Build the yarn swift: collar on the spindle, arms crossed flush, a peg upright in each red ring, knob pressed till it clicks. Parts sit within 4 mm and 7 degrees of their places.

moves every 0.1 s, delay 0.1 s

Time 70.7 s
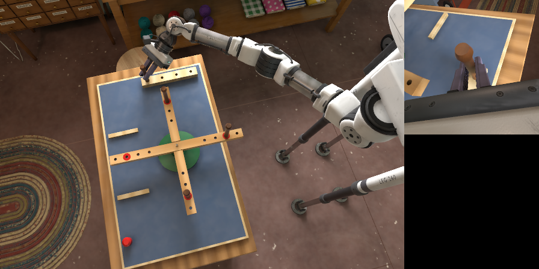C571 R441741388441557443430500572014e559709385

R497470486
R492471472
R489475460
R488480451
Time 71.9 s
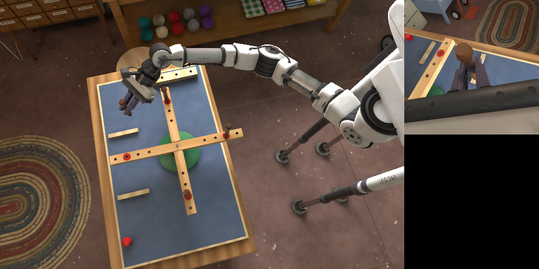C571 R432720340441557443430500572014e555705383

R495502447
R495503450
R495503456
R496503467
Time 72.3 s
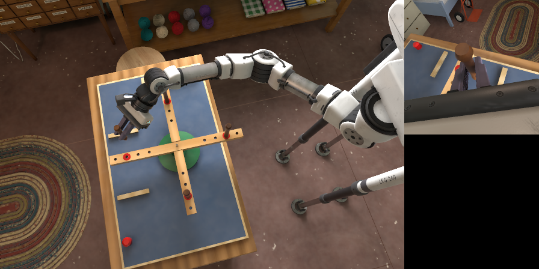C571 R429721316441556442430500572014e548705376

R498502478
R499501489
hold
hold
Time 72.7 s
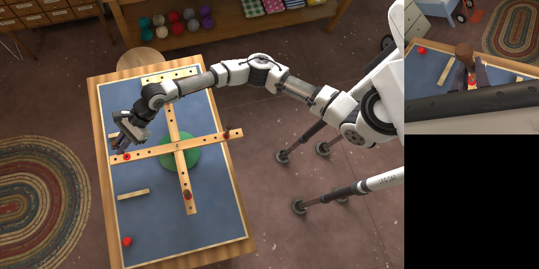C571 R428722308440556442430500572014e547704374

hold
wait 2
R502501499
R503502497
R504502496501500500500
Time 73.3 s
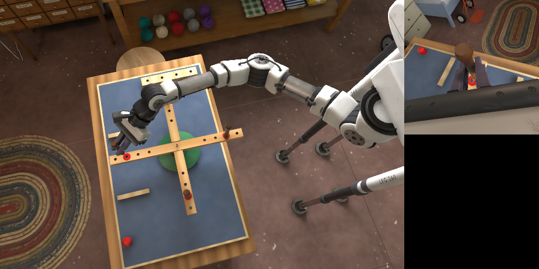C571 R429722307441556442430500572014e547704374

R504501496
R505501496
R504502497500500499500
R501503499
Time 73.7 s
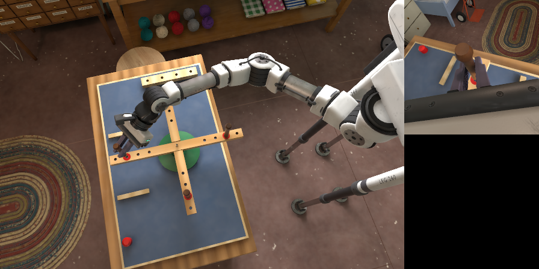C571 R430723306440557443430499572014e547704375

R500504499
R500505499
R500506500
R499506500501500499500
